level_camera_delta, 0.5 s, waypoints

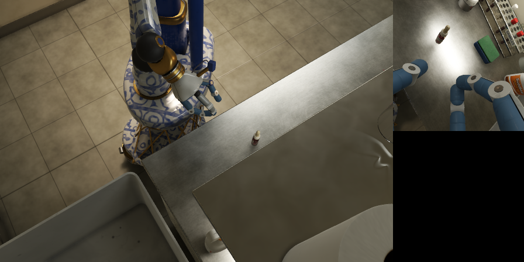R 32 875 470, 62 71 -34, -38 -11 -92, 26, tips 0 -51 147, 6 2 144, -6 2 144. Camera 1065, -1 91 42, 100 1 0

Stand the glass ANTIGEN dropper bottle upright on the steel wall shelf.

R597590477496504459485t500500500i496499498m504499498
